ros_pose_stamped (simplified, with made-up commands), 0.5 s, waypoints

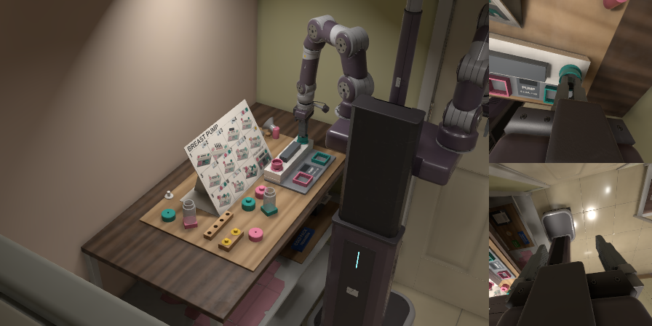R 288 -199 1140, 0 0 -100, 0 -100 0, 94. L 178 440 966, 1 1 -100, 100 6 1, 12. Base. Camera -1659 -435 2250, 69 44 -58, 54 -84 0
right_pose: {position: {x: 0.2880, y: -0.1985, z: 1.1401}, orientation: {x: -1.000, y: 0.000, z: 0.001, w: 0.000}}
right_gripper: {position: 0.0940}
left_pose: {position: {x: 0.1782, y: 0.4403, z: 0.9656}, orientation: {x: 0.684, y: 0.730, z: 0.004, w: 0.001}}
left_gripper: {position: 0.0120}
base: {forward: 0.0000, left: 0.0000, turn_left: 0.000}

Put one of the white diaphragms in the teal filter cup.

right_pose: {position: {x: 0.2878, y: -0.1978, z: 1.1404}, orientation: {x: -1.000, y: 0.000, z: 0.001, w: 0.001}}
left_pose: {position: {x: 0.1782, y: 0.4403, z: 0.9636}, orientation: {x: 0.684, y: 0.730, z: 0.006, w: 0.001}}
left_gripper: {position: 0.0220}
base: {forward: -0.0002, left: -0.0001, turn_left: 0.000}
